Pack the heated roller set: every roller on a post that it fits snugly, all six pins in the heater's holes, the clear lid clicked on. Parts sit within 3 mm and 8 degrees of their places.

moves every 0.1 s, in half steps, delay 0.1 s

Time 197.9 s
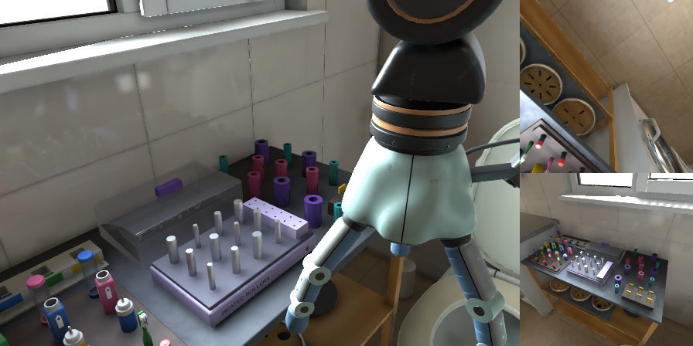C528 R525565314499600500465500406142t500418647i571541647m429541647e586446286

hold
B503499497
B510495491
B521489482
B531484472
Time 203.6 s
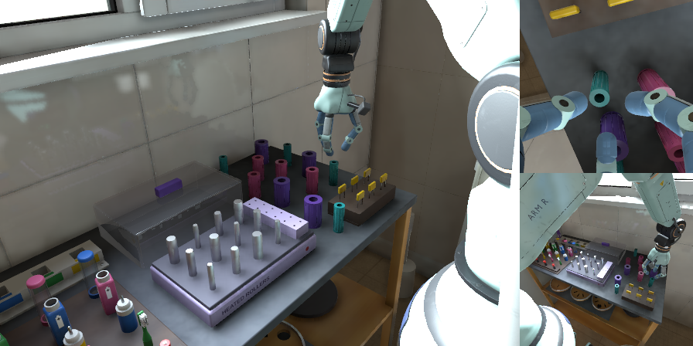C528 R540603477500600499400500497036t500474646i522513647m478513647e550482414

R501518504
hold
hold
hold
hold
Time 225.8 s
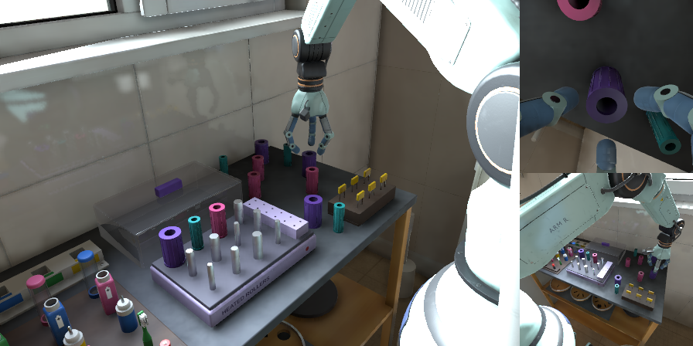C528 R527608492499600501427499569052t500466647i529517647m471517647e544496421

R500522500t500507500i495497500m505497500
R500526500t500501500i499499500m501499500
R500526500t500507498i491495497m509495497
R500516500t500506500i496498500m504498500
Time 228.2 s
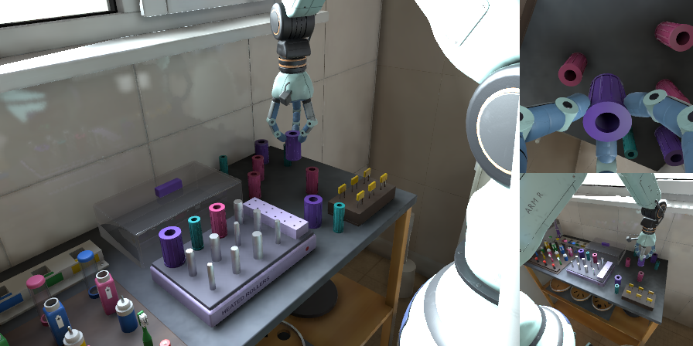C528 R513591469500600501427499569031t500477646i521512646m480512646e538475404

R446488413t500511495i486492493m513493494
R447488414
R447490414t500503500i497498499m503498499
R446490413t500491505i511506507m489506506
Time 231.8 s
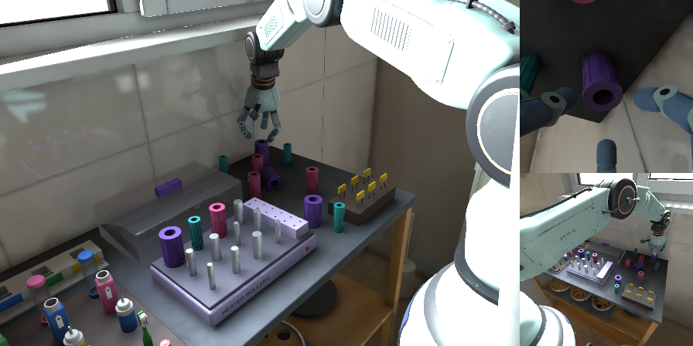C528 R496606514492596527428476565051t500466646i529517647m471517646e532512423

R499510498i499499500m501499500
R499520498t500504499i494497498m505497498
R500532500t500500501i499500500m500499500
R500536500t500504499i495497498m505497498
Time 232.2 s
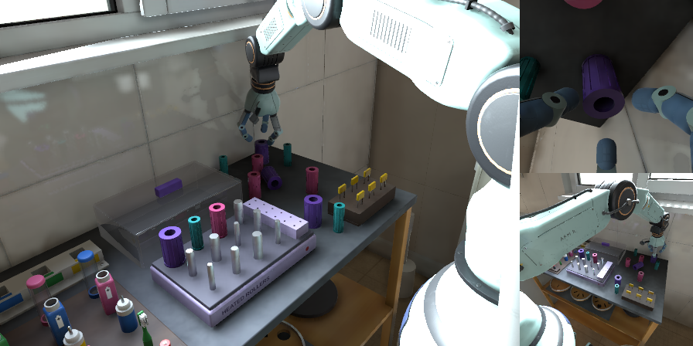C528 R496610514492596527428476565046t500468646i526515646m473515646e532514423

R500532500t500503501i498499501m502499501
R500524500t500510500i497498501m508496501
R500514500t500504500i498499501m503498501
Rt500505500i496498500m503498500
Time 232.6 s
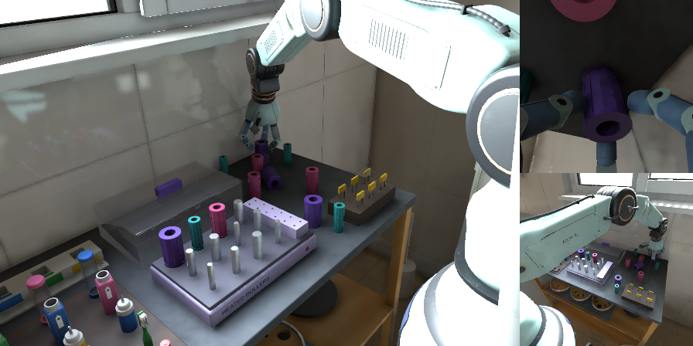C528 R496615514492596527428476565036t500475647i524514647m478513647e531518424

Rt500501500i496497500m499500500
Rt500505499i494497498m506496498
R500498500t500511496i487492494m515492494
R500484500t500512495i487492493m517491492
R500466497m515492493
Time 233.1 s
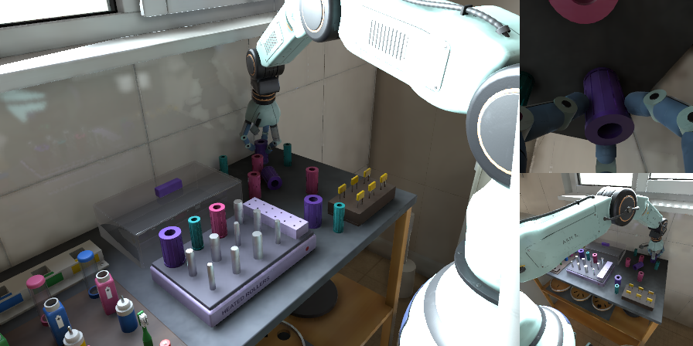C528 R496615514492596527428476565033t500476647i522512646m479512646e532517424

R500440487500502500500i486493493
R497420474500504500500
R492422450498508501500t500512495m514491493
R488438426497512500500i484492493m515490493
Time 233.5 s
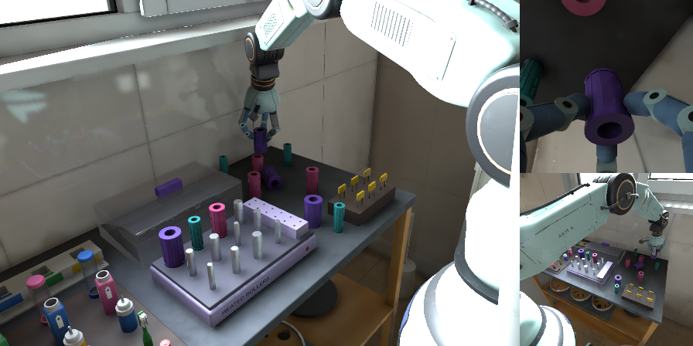C528 R495601510492596528430475567032t500476646i522512646m480512646e532501419

R487460409497516500500t500514493i482491491m517489491
R486478402496516498500t500516493i481490491m519489491
R487488399494516499500m519489490
R487490397496518501500t500515493
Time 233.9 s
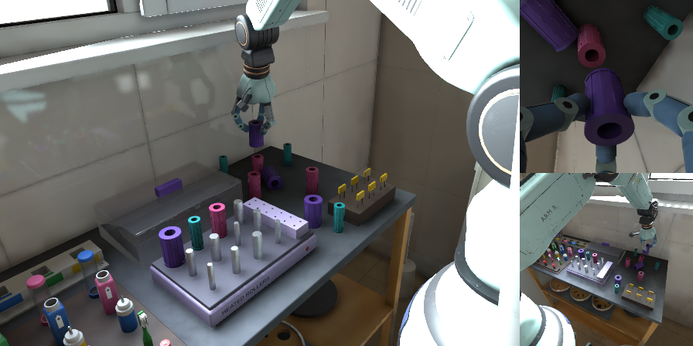C528 R493593490495596526438476575032t500477646i521512646m480512646e530484407

R487490397497518500500
R485490398497516500500
R485490398496516498500
R487490399496518498500
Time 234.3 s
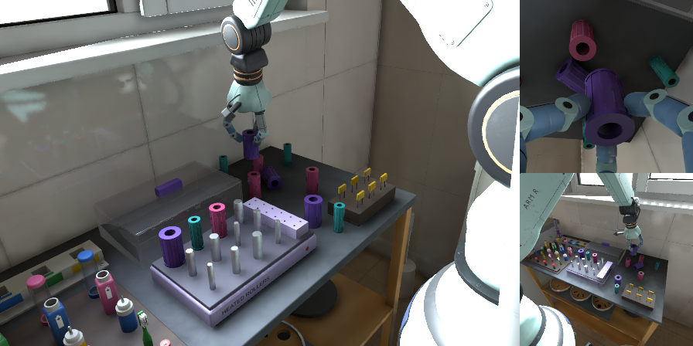C528 R490591467498597525448477582032t500477646i521512646m480512646e528472395

R488490401497518500500
R487490399497516500500
R485490398497516500500
R485490398497518500500
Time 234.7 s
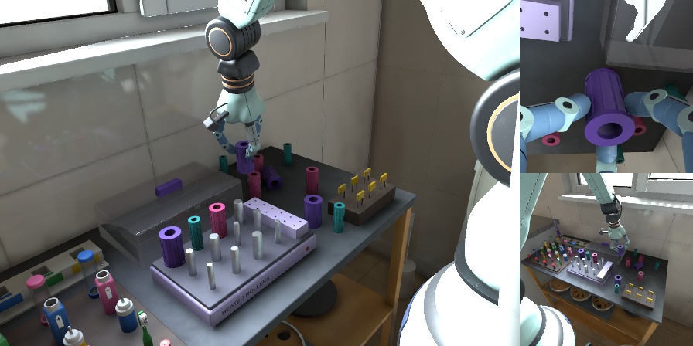C528 R487589445501597524459478589032t500477646i521512646m480512646e527465384

R486492402497518500500
R488496414497514500500
R491508442497510500500
R495520473
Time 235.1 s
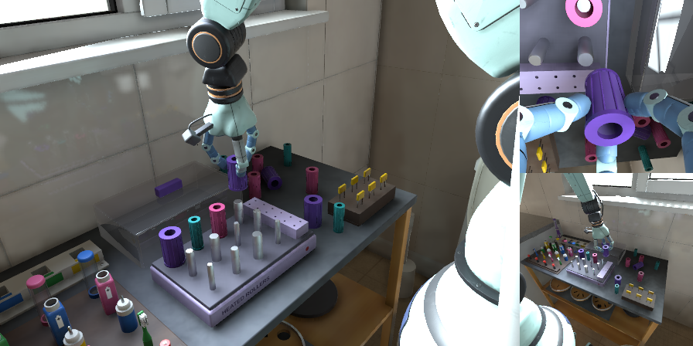C528 R485588425504597523469479593032t500477646i521512646m480512646e527461376

R500518490
R500508497
hold
hold
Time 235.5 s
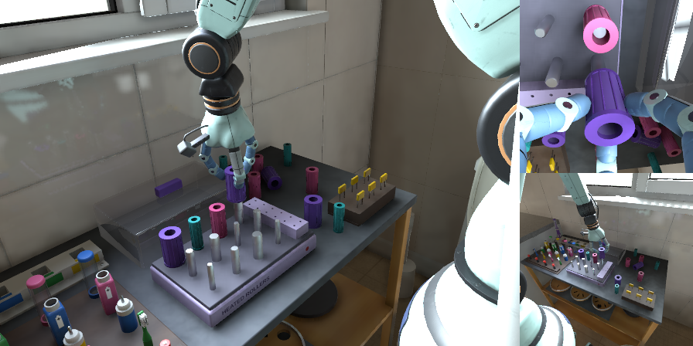C528 R484591423504597522471480594032t500477646i521512646m480512646e525462376

hold
R501506502
R503514500499502498500
R502520499
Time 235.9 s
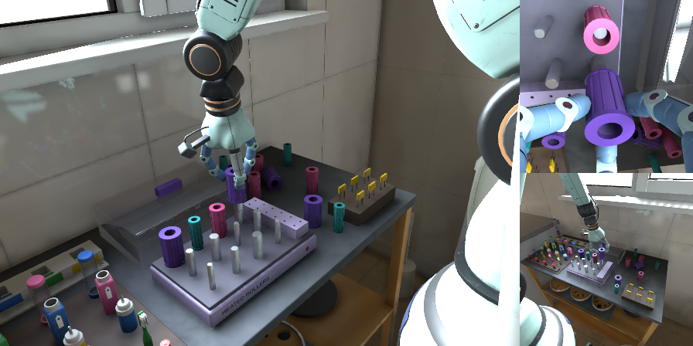C528 R485592423505598522471481594032t500477646i521512646m480512646e525462377

R500526500
R500538500
R500550500t500511495i485492493m514491493
R500546500t500504498i495497498m505497498
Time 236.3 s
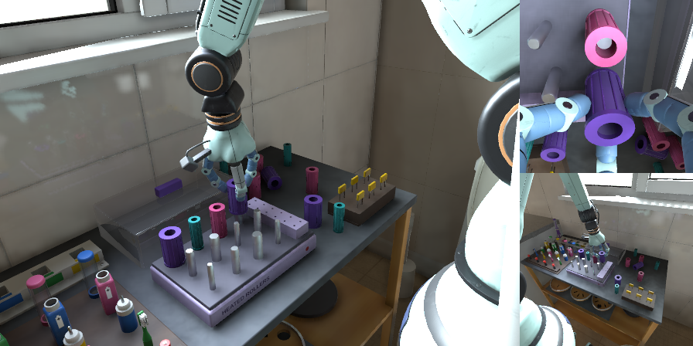C528 R485600423505598521471481594032t500477646i521512646m480512646e520467380

R500532500t500499500i501501500m499501500
R500516500t500497500i503502500m498502500
Rt500497500i503502500m497502500
hold
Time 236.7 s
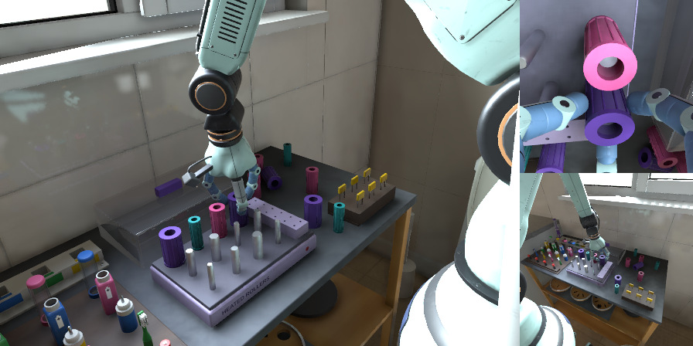C528 R485605423505598521471481594039t500473646i524514646m477514646e518470382

Rt500498500i501500500
R500498500t500498500m498501500
R500484500i501500500
R504466499500498500500t500498500
R518448500499494498500
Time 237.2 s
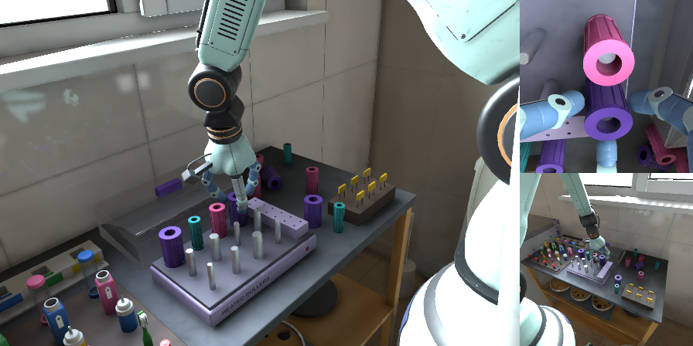C528 R485601423505598521471481594043t500471646i526514646m475515646e520467381

R539444504496488498500t500503501i497499501m503498501
R569472508490480498500t500504500i495498499m505497499
R594506510486474499500t500503500i497499500m503498500
R602522514486472499500t500505498i493496497m507496497
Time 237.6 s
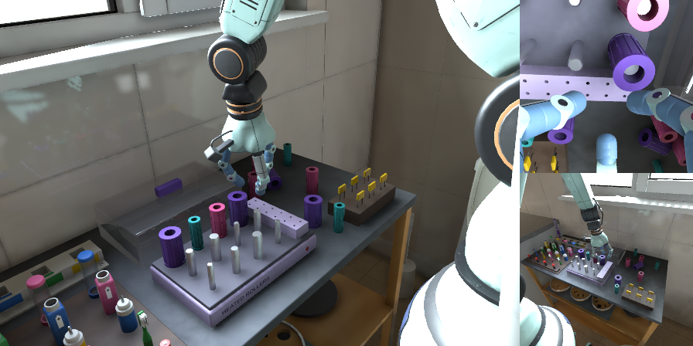C528 R499595424503599516458487590036t500474646i522513646m478513646e530461380

R602524514486470499500t500500501i501500500m499500500
R603524511486468499500t500500501i501500501m499501501
R603524511487468500500t500498501
R600524511488470502500i501501501
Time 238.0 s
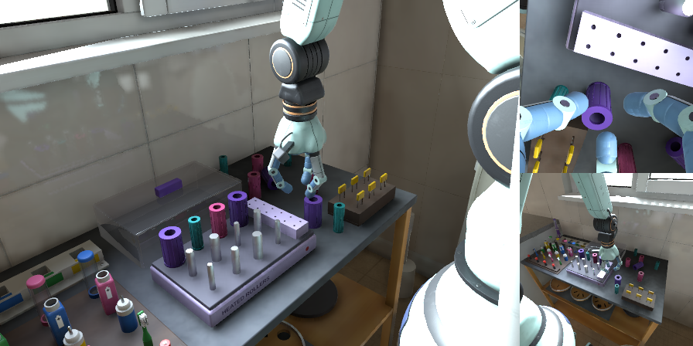C528 R521601427501600506439495579035t500474647i522513646m478513646e539461387

R591526510490472500500
R562530506492480499500
R530532501496490498500
R510520502
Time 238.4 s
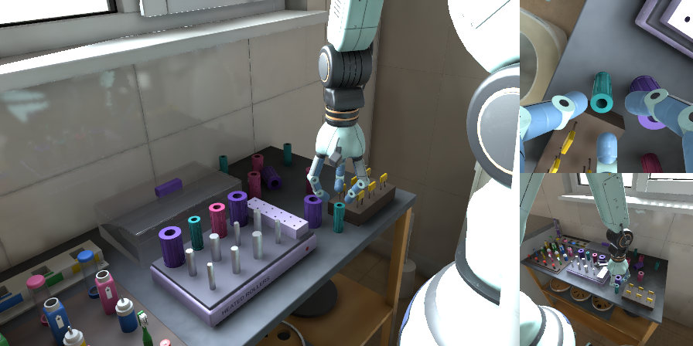C528 R536607428500600500428499569036t500474647i522513647m478513647e544464395

R501506502500498500500
hold
hold
R500510500t500501500i499499500m501499500
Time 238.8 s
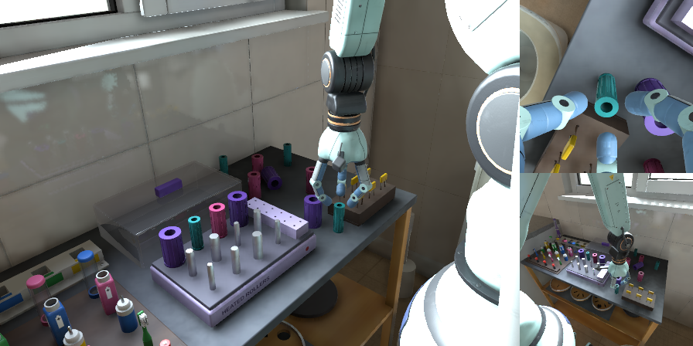C528 R536608428500600500427499569036t500474647i522513647m478513647e544465396

R500522500t500505498i495497498m505496498
R500526500t500505500i496498500m504497500
R500524500t500506500i496498500m504498500
R499516498t500506498i492496497m508496497
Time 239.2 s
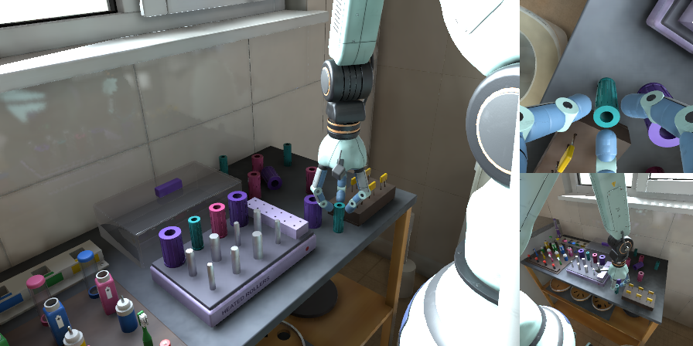C528 R536613428500600500427500569027t500479646i519511646m482511646e543468399

Rt500503500i497498500m503498500
R500500500t500503501i497498501m503498501
Rt500501500i499499500m501499500
R500496500t500507496i490494494m510494494
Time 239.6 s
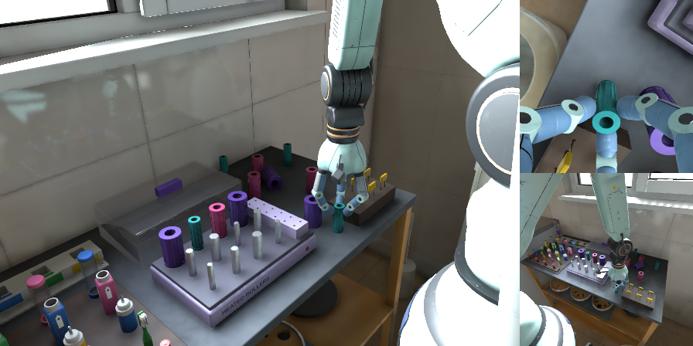C528 R536614428500600501427499569020t500482647i516509647m485509647e543469400

R500484500t500512493i483490489m517490489
R499466498t500513493m517490489
R491442495
R478424489i484492491m515491491
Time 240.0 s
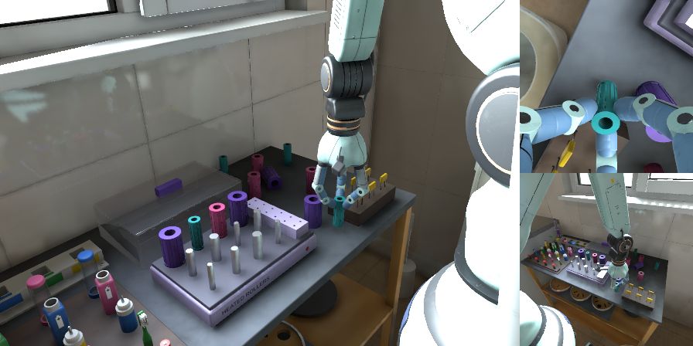C528 R535606428500600501427499569016t500483645i514507645m487508644e544463394

R458422480
R437436471
R422456466
R413474461
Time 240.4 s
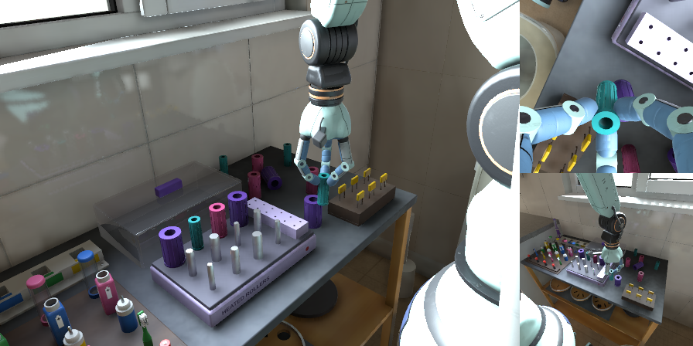C528 R522592422500600501427499569016t500483645i514507645m487508645e543455380

R409482459
R409484459
R409484459
R409486459
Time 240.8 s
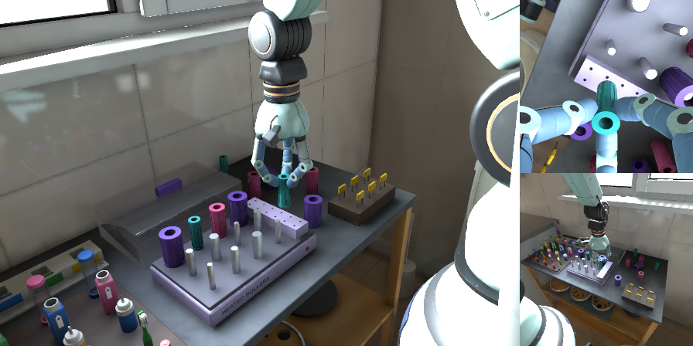C528 R502588413500600501428499569016t500483645i514507645m487508645e537455374

R411488459
R418490464
R447504477
R473518489
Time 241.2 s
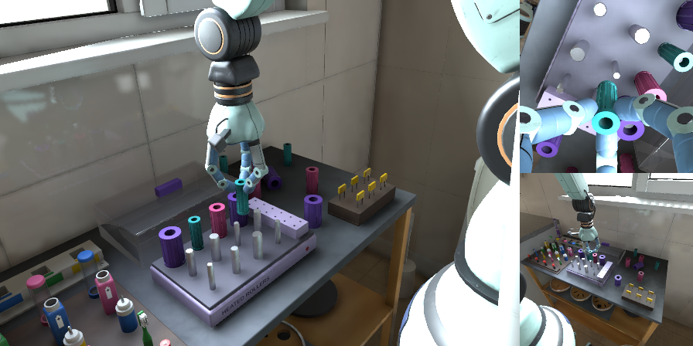C528 R486587405500600501428500569016t500483645i514507645m487508645e531457372

R493516498
R497508500i483493491m514490491
hold
hold
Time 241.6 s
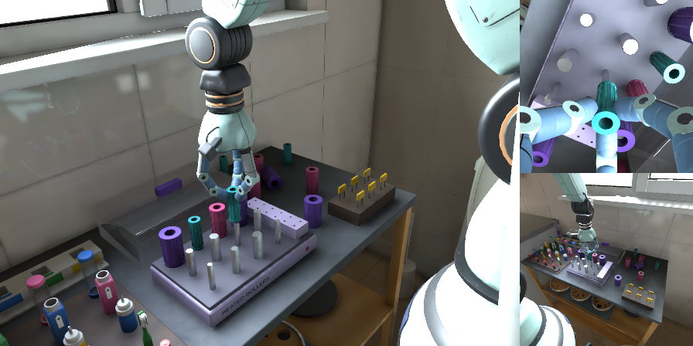C528 R484589405499600500427499569016t500483645i514508645m486508645e529458373

hold
R501506502499500498500
R501512502496500498500
R500516503
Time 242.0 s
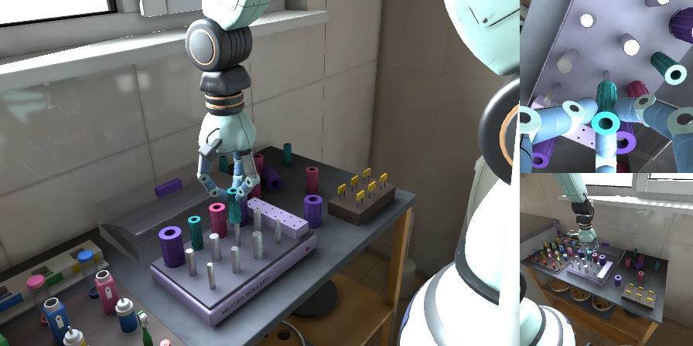C528 R485590405500600499428501569016t500483645i514508645m486507645e528459374

R500522503499500498500
R500538500
R500552500t500509496i488494494m511493494
R500548500t500503499i496498498m504498498
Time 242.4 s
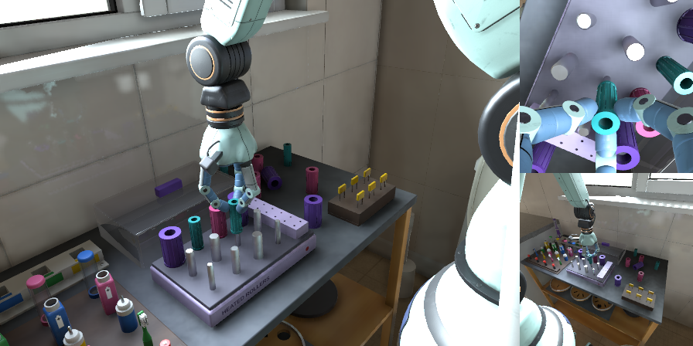C528 R485598405501600498428502569016t500483645i514508645m486507645e523463377

R500538500t500499500i501501500m499500500
R500520500t500499500m499500500
hold
hold
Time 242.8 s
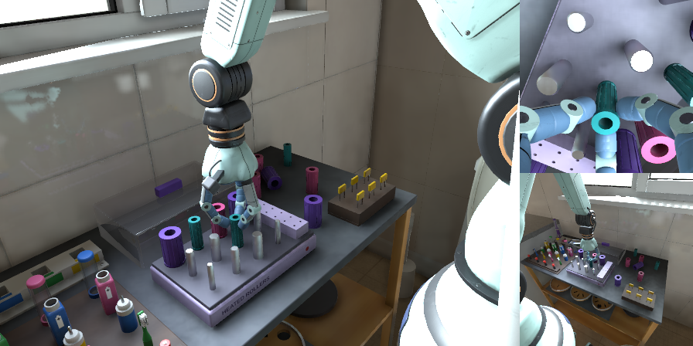C528 R485604405501600498428502569020t500481645i516509645m485508645e521466380

R500482500
R503466503
R516458523
R530462545t500495500i505502500m495503500
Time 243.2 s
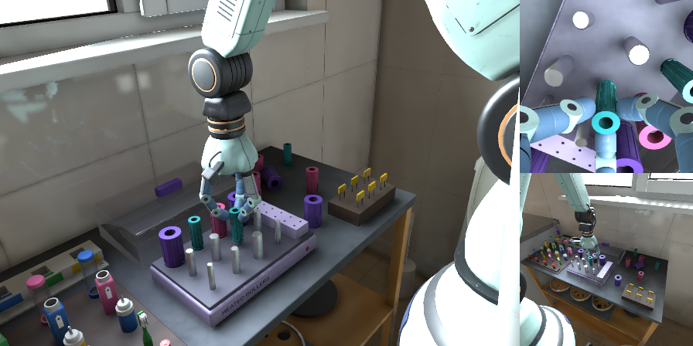C528 R486598407501600498428502569022t500481646i517510646m485508645e525463378

R543482568t500489500i508504500m491506501
R554504580t500490501i509505501m491506501
R557514588503500500500i506504501m493504501
R558514589i503502501
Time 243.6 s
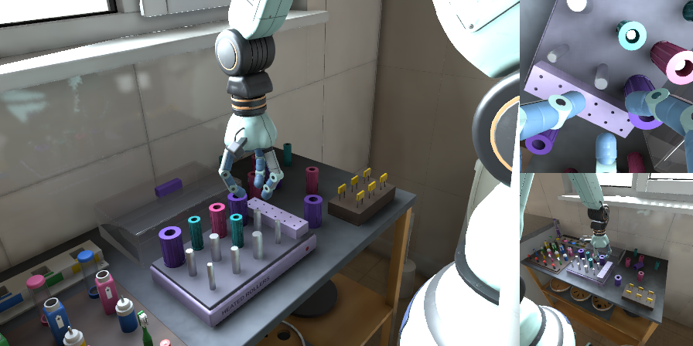C528 R497597424500600499428501569041t500471646i525514646m476514646e530464385

R556514586m498501501
R556514586
R557516588
R556514586503500500500
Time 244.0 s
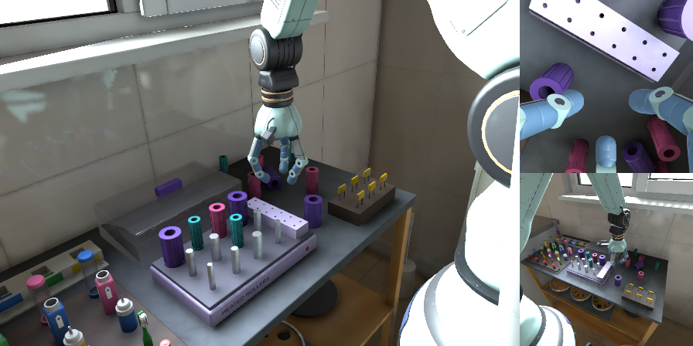C528 R509600443500600499427501569043t500471646i526515646m474515647e535469396

R556514586
R556514586
R556516586
R551518577503500500500
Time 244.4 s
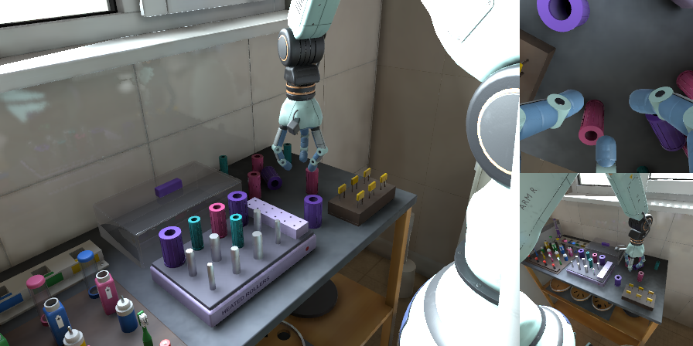C528 R522603462500600500428500569043t500471646i526515647m474515647e540476406

R532524551
R514528523
R504518507
R501506502
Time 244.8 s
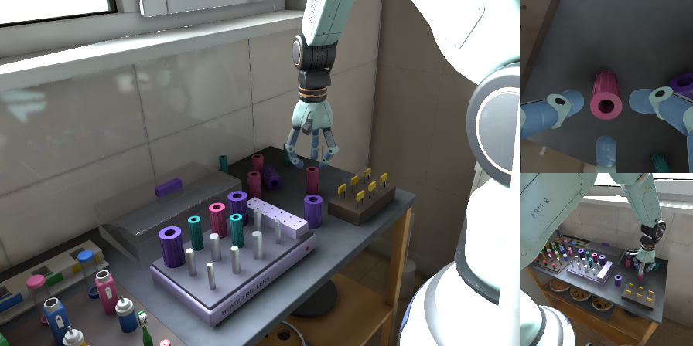C528 R526608469500600501428500569043t500471646i526515647m474515647e542482411

hold
hold
R500510500i499500500m502499499
R500522500t500504499i495497498m506497498
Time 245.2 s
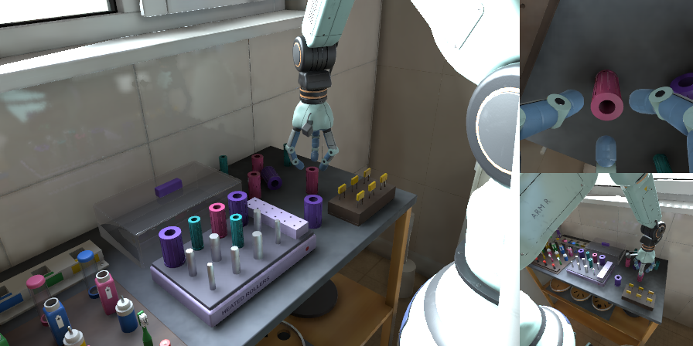C528 R526609469500600501428499569043t500471646i526515647m474515647e542482412

R500528500t500504500i496498500m505498500
R499524498t500505500i497498500m503499500
R499514498t500506498i492495497m508496497
Rt500503500i497498500m503498500
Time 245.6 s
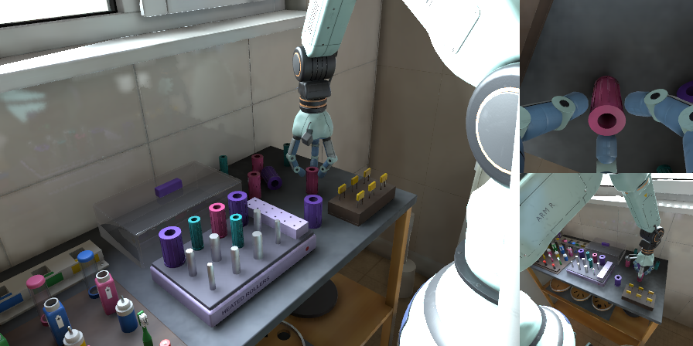C528 R526613469500600501428499569032t500476646i521512646m480512646e541485414

Rt500503501i497499501m502498501
Rt500499501i501501501m499500501
R500498500t500505497i492496496m508495496
R500482500t500511494i485491491m515491491
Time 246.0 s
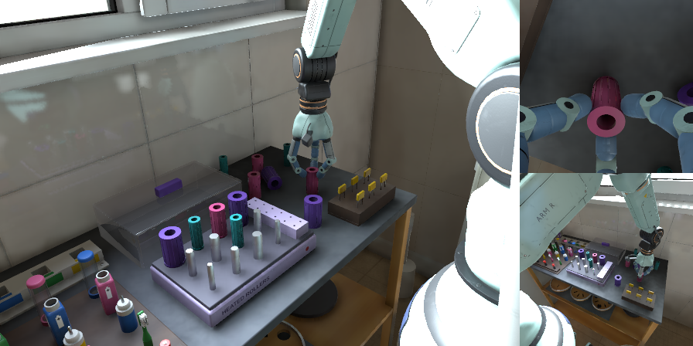C528 R526613469500600501428499569027t500478646i518511646m482510646e541485414

R500462500t500513493i483490490m517490490
R496436495t500512495i485491492m516492491
R491414486
R479408471
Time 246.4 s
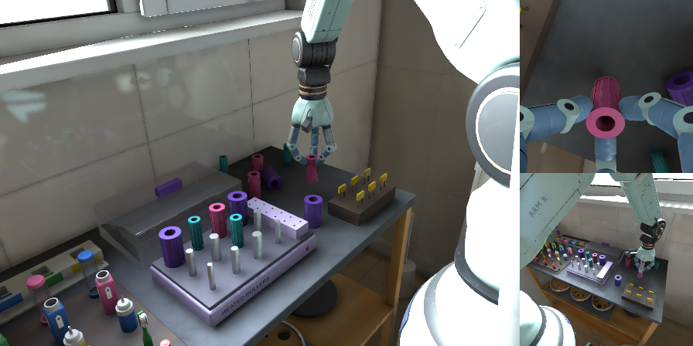C528 R525600468500600501428499569024t500479645i517510644m483509644e543476407

R466416453
R455434436
R445454424
R439476418
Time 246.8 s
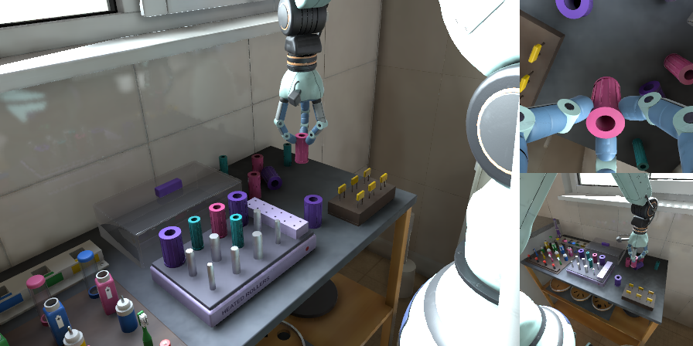C528 R516585455500600502428499569024t500479645i517510644m483509644e541465394

R438492413
R438500413
R437500415
R437500415
